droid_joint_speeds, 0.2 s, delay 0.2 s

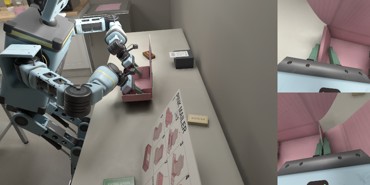R joints 110 46 -99 124 -150 76 -90, 550 -181 874, 71 -1 -70, -1 -100 -1, 2. L joints 115 21 -98 110 49 -82 93, 541 37 883, 58 -2 -82, -2 -100 1, 33. Torso joints 385. Base. Camera 558 -1116 1537, -3 82 -57, 100 -3 -9

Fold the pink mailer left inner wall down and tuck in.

[0.00, 0.00, 0.00, -0.01, 0.00, -0.01, -0.01, 0.97, -0.03, 0.01, -0.02, -0.01, -0.03, 0.02, -0.01, 1.00, 0.000, 0.000, 0.000, 0.00]
